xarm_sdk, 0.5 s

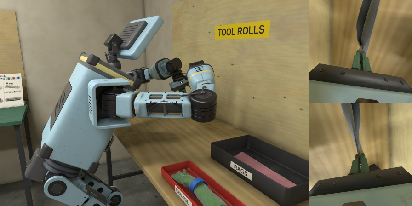R 550 -161 180, 32 10 -94, 95 0 32, 4. L 552 55 178, 31 -9 -95, -95 0 -31, 4. Base. Camera -126 -1174 501, 36 90 -24, 93 -37 -2
right.set_servo_cartesian([550.0, -161.4, 180.4, 161.3, -5.4, 92.0])
right.set_gripper_position(33)
left.set_servo_cartesian([552.2, 55.1, 177.7, -161.9, -4.6, -91.7])
left.set_gripper_position(30)
base.move(0.0, 0.0, 0.0)

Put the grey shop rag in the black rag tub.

right.set_servo_cartesian([550.5, -161.3, 180.1, 161.2, -5.4, 92.0])
right.set_gripper_position(0)
left.set_servo_cartesian([552.1, 55.4, 177.8, -161.8, -4.5, -91.7])
left.set_gripper_position(0)
base.move(0.8, -87.2, -0.2)
